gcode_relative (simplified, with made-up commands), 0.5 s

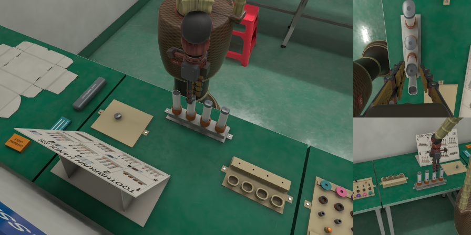R 442 215 178, -1 0 -100, 100 6 -1, 34. Base. Camera 895 424 787, -47 -29 -84, -50 86 -2

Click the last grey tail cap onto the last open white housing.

G91 G1 X10.7 Y-23.4 Z28.3 A-0.2 B0.0 C-4.6 S34.3
